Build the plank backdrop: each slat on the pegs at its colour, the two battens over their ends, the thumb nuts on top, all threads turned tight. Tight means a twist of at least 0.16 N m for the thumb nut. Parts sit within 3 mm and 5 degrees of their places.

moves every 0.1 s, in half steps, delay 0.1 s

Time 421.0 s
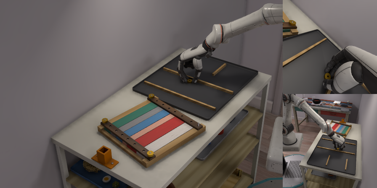C534 R547777696500600500410500544019t521545678i534585678m509585679r486557593l470555584e640662619

Rt501511497i499497499m500496498r500501498l500501498
Rt501516495i498494498m500494497r500500496l501500496
Rt502517495i498493498m500493497r500500496l501501496
Rt501517495i499492497m499492496r500500496l501501496
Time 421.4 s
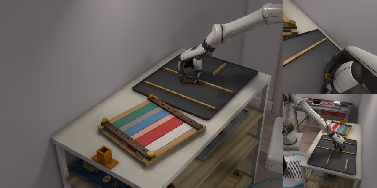C534 R547777696500600500410500544017t521547677i533585678m509584678r486557590l470556581e640662619

Ri499491497r500500496l501501496
Rr499500496l500501497
Rr499501496l500501497
Rm500493497r500501496l500501497
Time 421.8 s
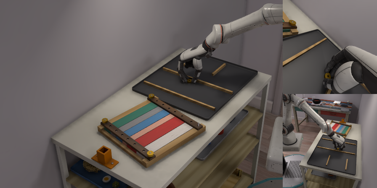C534 R547777696500600500410500544016t521547677i534585678m508584678r486557585l470557576e640662619

hold
R502488499r500501497l500501497
R502468499
R501444491r499502498l500501498
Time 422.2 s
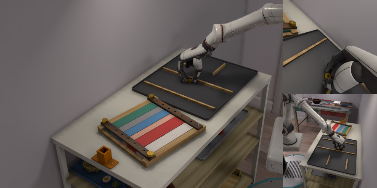C534 R547776696500600500410500544016t522547677i534585678m508584678r486558581l469559573e641662619

R502430473
R501436461500494500500
R502462456500482500500r500502499
R500482459498472501500
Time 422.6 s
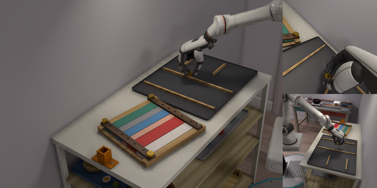C534 R547763690499600501409499541016t522547677i534585678m508584678r486560580l469559572e646659612

R501492465497466499500
R501494465497464499500
R500496459498462501500
R500496452498462501500
